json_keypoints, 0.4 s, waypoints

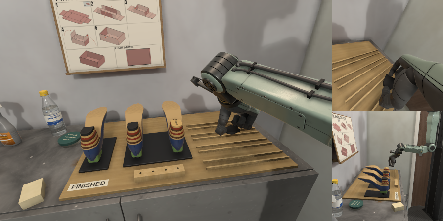R 452 -116 114, 13 0 -99, 0 -100 0, 22, tips 22 27 129, 23 84 130, 8 53 77, -14 50 69. Base. Camera 144 282 423, 80 -41 -43, -47 -88 -5
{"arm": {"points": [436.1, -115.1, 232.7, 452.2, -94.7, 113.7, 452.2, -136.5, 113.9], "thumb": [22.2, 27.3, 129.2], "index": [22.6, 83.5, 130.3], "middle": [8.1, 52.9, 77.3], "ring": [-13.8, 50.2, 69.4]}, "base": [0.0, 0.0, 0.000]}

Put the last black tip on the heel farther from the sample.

{"arm": {"points": [494.5, -42.9, 272.5, 500.5, -21.5, 153.8, 516.6, -43.3, 153.7], "thumb": [22.3, 36.2, 126.4], "index": [23.9, 75.0, 127.7], "middle": [8.1, 54.0, 75.3], "ring": [-13.8, 51.2, 67.4]}, "base": [0.1, 0.0, 0.000]}
